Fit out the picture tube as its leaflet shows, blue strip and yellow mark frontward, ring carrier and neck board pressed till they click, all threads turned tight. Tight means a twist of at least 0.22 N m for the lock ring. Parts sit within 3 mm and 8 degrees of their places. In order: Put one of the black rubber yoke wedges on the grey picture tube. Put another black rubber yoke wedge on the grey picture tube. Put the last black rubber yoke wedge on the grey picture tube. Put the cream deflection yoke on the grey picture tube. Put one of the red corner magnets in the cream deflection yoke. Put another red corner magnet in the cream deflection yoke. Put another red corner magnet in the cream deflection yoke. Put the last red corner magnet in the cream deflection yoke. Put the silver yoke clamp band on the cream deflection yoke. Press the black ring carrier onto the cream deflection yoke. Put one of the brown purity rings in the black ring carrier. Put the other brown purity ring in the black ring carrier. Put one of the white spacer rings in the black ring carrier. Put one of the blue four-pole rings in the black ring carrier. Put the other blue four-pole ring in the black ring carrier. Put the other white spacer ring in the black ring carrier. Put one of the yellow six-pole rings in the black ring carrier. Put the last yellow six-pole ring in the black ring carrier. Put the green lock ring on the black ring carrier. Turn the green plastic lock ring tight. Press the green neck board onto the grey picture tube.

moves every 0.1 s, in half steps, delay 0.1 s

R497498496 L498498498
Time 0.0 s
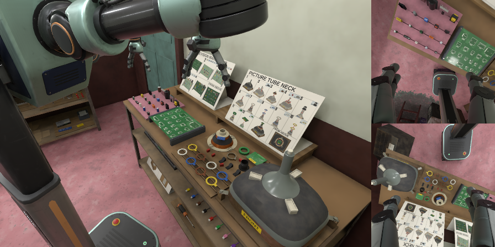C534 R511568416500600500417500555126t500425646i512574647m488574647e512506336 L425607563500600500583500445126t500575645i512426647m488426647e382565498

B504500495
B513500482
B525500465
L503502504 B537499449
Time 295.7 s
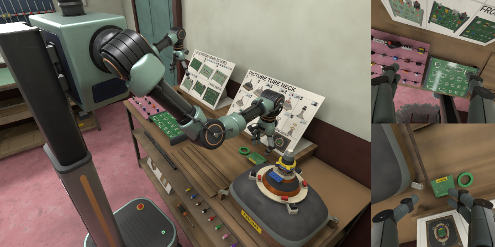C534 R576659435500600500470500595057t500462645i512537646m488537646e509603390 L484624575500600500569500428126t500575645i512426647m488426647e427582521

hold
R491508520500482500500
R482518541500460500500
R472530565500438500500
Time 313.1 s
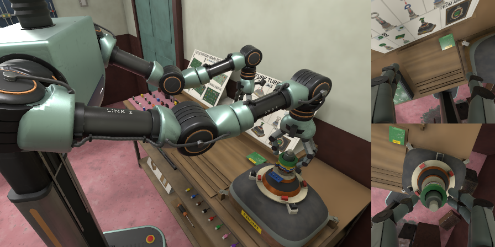C534 R573619377500600500582500442058t500462645i512537646m488537646e497571351 L558624460500600500514500401126t500575645i512426647m488426647e480582449

R495498497500388500500
R497498496500386500500
R497498496500388500500
R498496498500388500500
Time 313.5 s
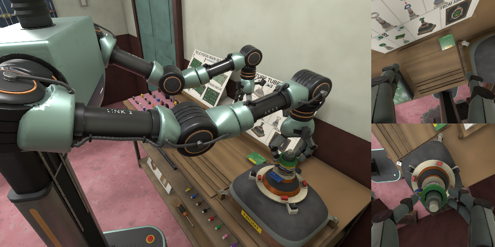C534 R573619377500600500598500521058t500462645i512537646m488537646e497571351 L558624460500600500514500401126t500575645i512426647m488426647e480582449

R495498497500384500500
R495498497500386498500
R496498499500388498500
R498498498500386500500
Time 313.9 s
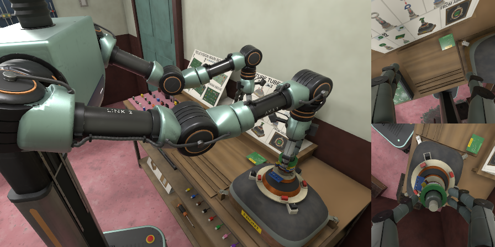C534 R573619376500600500543500590058t500462645i512537646m488537646e497571351 L558624460500600500514500401126t500575645i512426647m488426647e480582449

R498496498500386500500
R498496498500388500500
R496498499500388500500
R496498499500388498500
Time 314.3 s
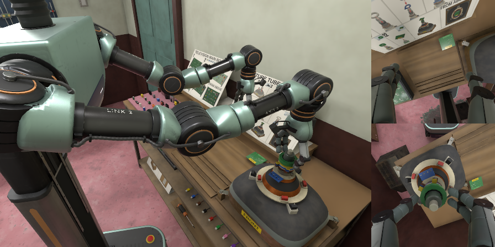C534 R573619376500600500462500593058t500462645i512537646m488537646e498570351 L558624460500600500514500401126t500575645i512426647m488426647e480582449

R496498499500388498500
R498498500500386500500
R498498500500400500500
R496498499500422500500t500503500i500497500m500497500
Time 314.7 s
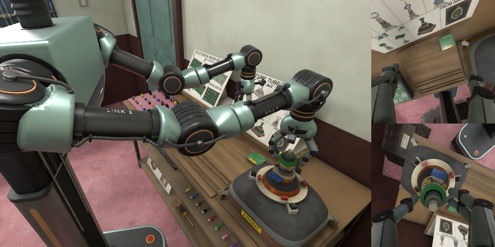C534 R573619377500600500411500546058t500462645i512537646m488537646e498570351 L558624460500600500514500401126t500575645i512426647m488426647e480582449

R496498499500454498500t500505500i500495500m500495500
R496496499500482498500
Rt500505500i500495500m500495500
Rt500505500i500495500m500495500
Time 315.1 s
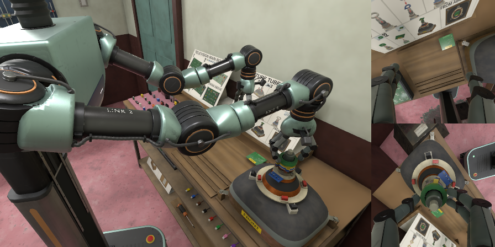C534 R573619377500600500400500509051t500466645i512534646m488533646e498570351 L558624460500600500514500401126t500575645i512426647m488426647e480582449

Rt500499500i500495500m500501500
Rt500506499m500496499
Rt500514497i500491498m500490498
Rt500521494i500486496m500484496
Rm500485497
Rt500520494i500484496m500484496
Rm500484497
hold
R496498499500502500500
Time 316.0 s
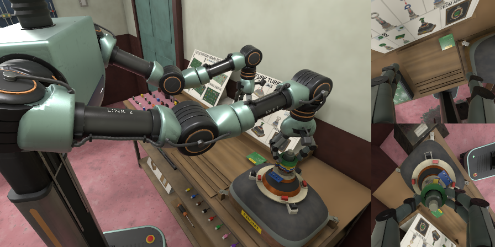C534 R573619377500600500400500510045t500469645i512531646m488531646e498570351 L558624460500600500514500401126t500575645i512426647m488426647e480582449

R497498496500528500500
R497498496500558500500
R497498496500588500500
R497498496500606500500
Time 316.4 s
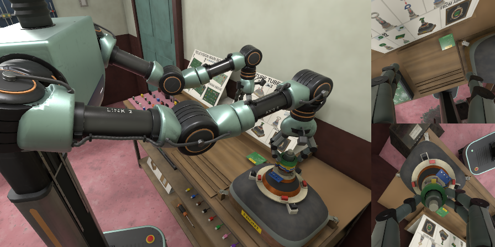C534 R573619377500600500404500530045t500469645i512531646m488531646e498570351 L558624460500600500514500401126t500575645i512426647m488426647e480582449

R495498497500614500500
R495498497500616500500
R495498497500618500500
R495498497500616500500
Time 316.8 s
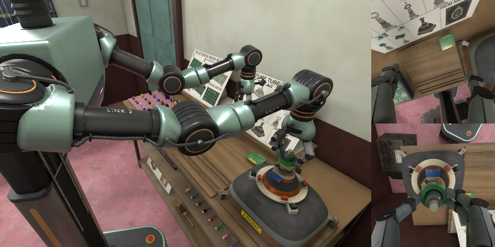C534 R573619376500600500464500593045t500469645i512531646m488531646e498570351 L558624460500600500514500401126t500575645i512426647m488426647e480582449

R496498499500618500500
R496498499500616500500
R496498499502616500500
R496498499502618500500
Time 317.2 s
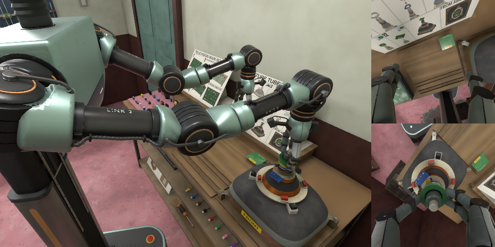C534 R573619376500600500536500593045t500469645i512531646m488531646e498570351 L558624460500600500514500401126t500575645i512426647m488426647e480582449

R496498501500618500500
R496498501500616500500
R496498501500618500500
R496498501500618500500
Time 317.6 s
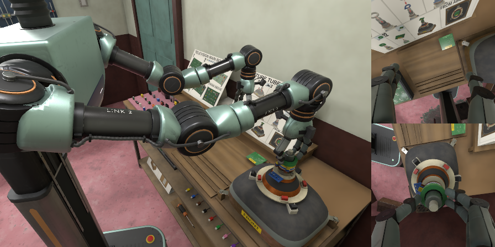C534 R573619376500600500594500535045t500468645i512530646m488531646e497571351 L558624460500600500514500401126t500575645i512426647m488426647e480582449

R498498500500616500500
R498498500502618500500
R498498500502616500500
R498498500500618500500
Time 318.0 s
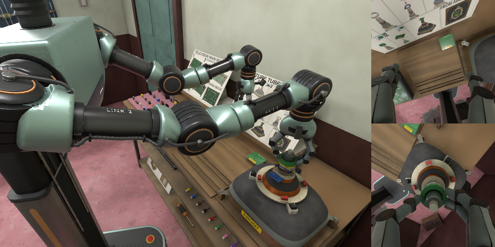C534 R573619376500600500583500444045t500469645i512530646m488531646e498570351 L557624460500600500514500401126t500575645i512426647m488426647e480582449

R498498500500618500500
R498498500500618498500
R500498498500618498500
R500498498500616500500
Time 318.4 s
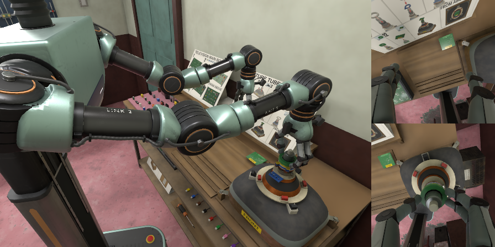C534 R573619377500600500522500402045t500469645i512530646m488531646e498570351 L558624460500600500514500401126t500575645i512426647m488426647e480582449

R500498498502616500500
R500498498502604500500
R500498498500588500500
R500498498500556500500
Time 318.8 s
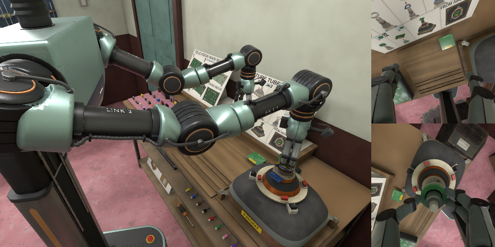C534 R573619377500600500445500416045t500469645i512531646m488531646e498570351 L557624460500600500514500401126t500575645i512426647m488426647e480582449

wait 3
Rt500512497i500491498m500490498
Rt500502500i500498500m500498500
Rt500499500i500501500m500501500
R497498496t500497500i500502500m500502500
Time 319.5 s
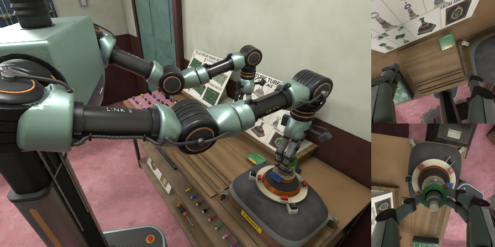C534 R573619377500600500426500432047t500468645i512532647m488533647e498569351 L557624460500600500514500401126t500575645i512426647m488426647e480582449

Rt500496500i500503500m500503500
Rt500496500i500503500m500503500
Rm500503500
Rt500498500i500502500m500502500
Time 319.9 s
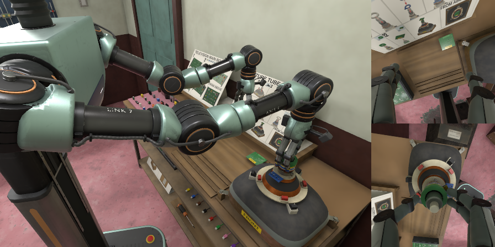C534 R573620377500600500427500432054t500464645i512535647m488536647e498570351 L558624460500600500514500401126t500575645i512426647m488426647e480582449

R496496499500490500500 L495496497
R496496499500460500500t500499500 L497496492499502496500
R496496499500430498500 L498496486496506490500
R494498499500404498500 L497496478494510485500
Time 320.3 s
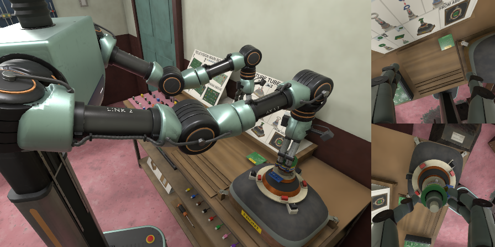C534 R573619377500600500447500415057t500463645i512536646m488537647e498570351 L558624459503600499512499401126t500575645i512426647m488426647e479584449

R494498499500390500500 L495494470493512481500
R494498499500384500500 L498494460490516475500
R495498497500384500500 L501494453487520470500
R496498499500384500500 L502496451487522468500
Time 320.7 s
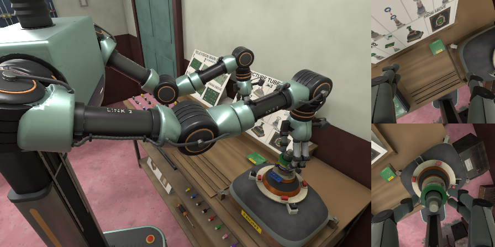C534 R573619377500600500515500401057t500462645i512536646m488537647e498570351 L558623452517598492502492400126t500575645i512426647m488426647e474591447

R496498499500382500500 L502498451487522468500
R496498499500384498500 L506498450487520468500
R495498497500384498500 L508500450487520468500
R495498497500382500500 L510500450487522468500
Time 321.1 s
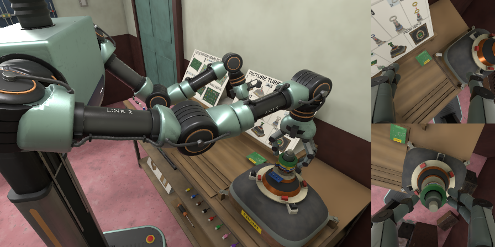C534 R573619377500600500584500446057t500462645i512536646m488537647e498570351 L560623442537590479484484403126t500575645i512426647m488426647e466600445

R495498497500382500500 L511502452487522468500
R498498498500384500500 L515502453487520468500
R498498498500384500500 L517504451487520468500
R498496498500384500500 L518504450487520468500
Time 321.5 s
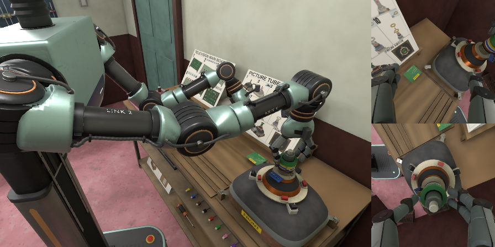C534 R573619377500600500596500527057t500462645i512536646m488537647e497571351 L563624431552577465465482408126t500575645i512426647m488426647e459605442

R495498497500382500500 L518506450487522468500
R497498496500384498500 L521506452487522468500
R498498498500382498500 L525508452487520468500
R498498498500382500500 L527510451487520468500
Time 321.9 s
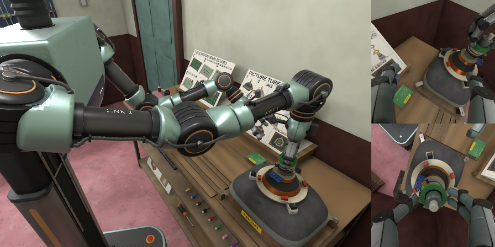C534 R573619376500600500544500590057t500462645i512536646m488537647e498571351 L568625421562560449447484417126t500575645i512426647m488426647e455608441

R498498498500382500500 L528510449486522466500
R498498498500384500500 L531510451486522466500
R496498501500382500500 L533512450487522468500
R498498500500384500500 L531510455487518470500
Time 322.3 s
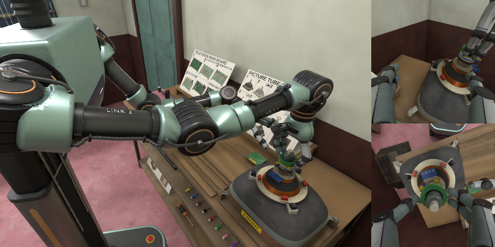C534 R573619376500600500461500592057t500462645i512536646m488537647e498570350 L575627410564539434432491428126t500575645i512426647m488426647e457607440

R498496498500382498500 L528510459490516473500
R496496499500388498500 L521508468493512479500
R494498499500404500500 L513502478496510485500
R496498501500426500500t500505500i500495500m500495500 L506500487496506490500
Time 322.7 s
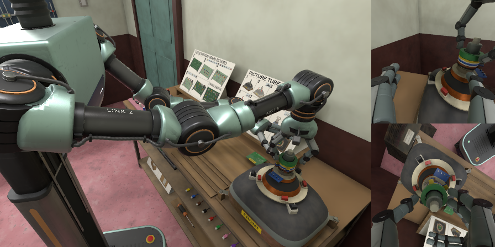C534 R573619376500600500406500534057t500462645i512536646m488537647e498570350 L581629402562523425423499436126t500575645i512426647m488426647e466600440

R498496498500460498500
R496496499t500505500i500495500m500495500 L498498498
Rt500505500i500500501m500495500
Rt500501500i500499500m500499500
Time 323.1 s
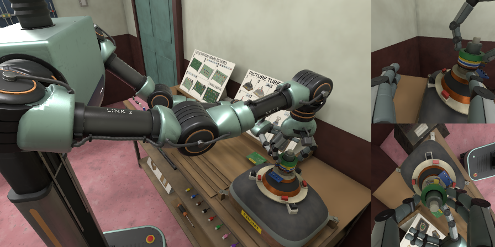C534 R573619376500600500400500509049t500467645i512533647m488533647e498570351 L582629401561521424422500437126t500575645i512426647m488426647e469597440

Rt500508499i500493499m500494499
Rt500516496i500487497m500488497
Rt500520494i500484496m500484496
hold
R496498499t500520494i500484496m500484496
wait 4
L494494499
hold
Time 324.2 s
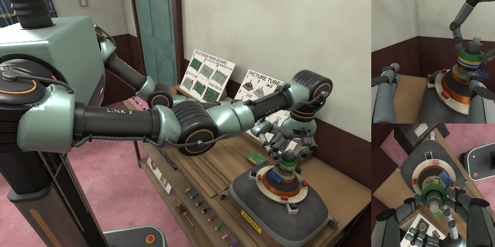C534 R573619376500600500400500510045t500469645i512532646m488531646e498570351 L582629401561521424422500437126t500575645i512426647m488426647e469597440

L493496497
hold
hold
L496496501
R496498499500516500500
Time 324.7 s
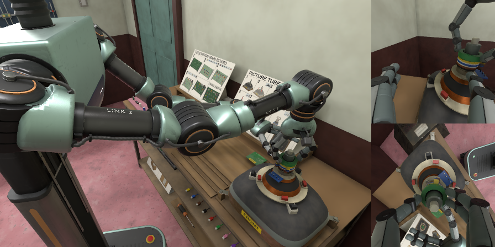C534 R573619376500600500400500510045t500469645i512532646m488531646e498570351 L582629401561521424422500437126t500575645i512426647m488426647e468598440

R496498499500546500500
R495498497500576502500
R495498497500600502500
R496498499500612500500
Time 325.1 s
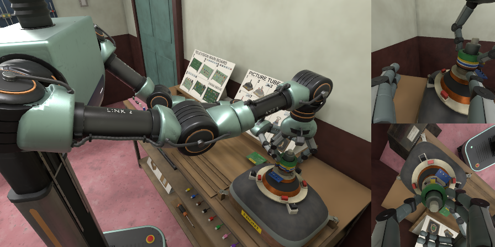C534 R573619376500600500408500539045t500469645i512532646m488531646e498570351 L582629401561521424422500437126t500575645i512426647m488426647e468598440

R496496499500616500500
R496498499500616500500
R496498499500618500500
R496498499500618500500
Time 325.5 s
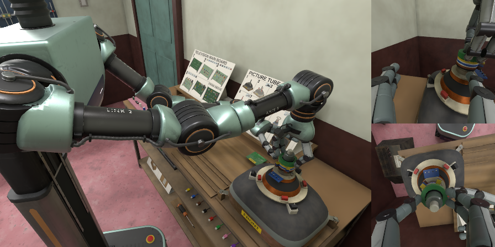C534 R573620376500600500466500594045t500469645i512532646m488531646e498570351 L582629401561521424422500437126t500575645i512426647m488426647e468598440

R496498499502618500500
R496498501502618500500
R496498501500618500500
R496498501500618500500
